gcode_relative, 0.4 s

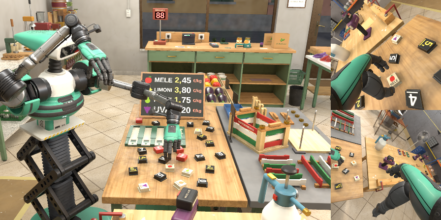R 516 -154 462, 0 0 -100, 100 0 0, 96, tips 15 -12 123, 21 106 124, 4 106 125, -13 107 122, -28 104 102. L 652 114 74, 0 0 -100, -51 86 0, 50, tips 15 -15 125, 24 -79 126, 6 -79 125, -10 -40 66, -21 -39 59. Base. Camera 1392 -972 775, -54 77 -35, 82 58 2

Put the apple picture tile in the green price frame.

T2 G91 G1 X8.2 Y-8.2 Z-4.6 A-0.1 B0.2 C4.8 S49.7
